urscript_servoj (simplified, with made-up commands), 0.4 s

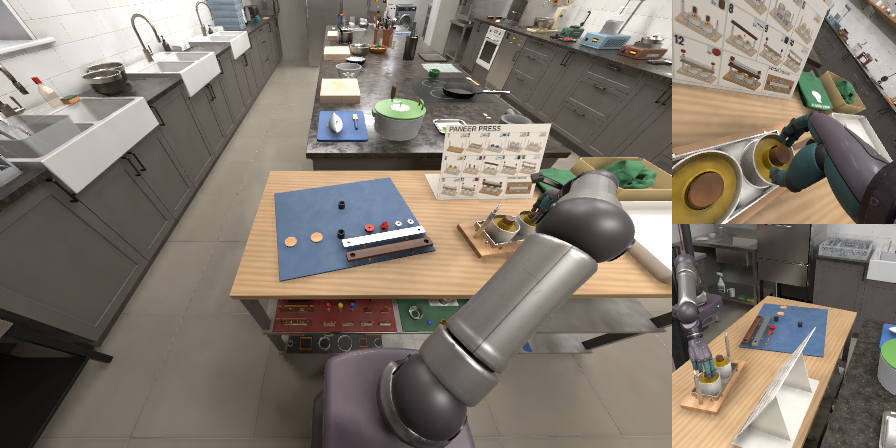R joints 50 53 0 52 13 39 -20, 557 -536 962, 2 -1 -100, 79 -61 2, 41, tips 15 19 124, 23 75 125, 6 75 125, -10 41 66, -21 39 59. Torso joints 626. Base. Head 0 48. Camera 21 151 1511, 67 0 -74, 0 -100 0
servoj([0.8812, 0.9180, 0.0004, 0.9024, 0.2276, 0.6822, -0.3525])
rq_move(147)
set_thumb([0.015, 0.019, 0.124])
set_index([0.023, 0.075, 0.125])
set_middle([0.006, 0.075, 0.125])
set_ring([-0.010, 0.041, 0.066])
set_little([-0.021, 0.039, 0.059])
set_torso([0.626])
set_base([0.000, 0.000, 0.0000])
set_head([-0.0021, 0.8362])

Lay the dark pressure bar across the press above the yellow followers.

servoj([0.8785, 0.9040, -0.0047, 0.8837, 0.2241, 0.7142, -0.3431])
rq_move(146)
set_little([-0.021, 0.039, 0.060])
set_base([0.000, 0.000, -0.0001])
